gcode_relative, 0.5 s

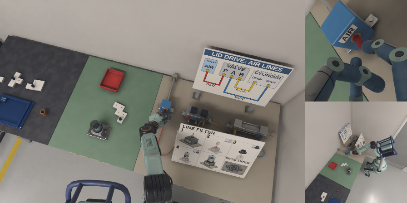R 604 151 75, 75 -13 -64, -66 -18 -73, 26, tips 0 29 102, 15 9 147, -15 9 146. Base. Camera 134 66 1408, 37 11 -92, 28 -96 0

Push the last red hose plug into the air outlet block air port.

G91 G1 X-52.9 Y45.9 Z85.0 A0.0 B-0.7 C-0.4 S26.0
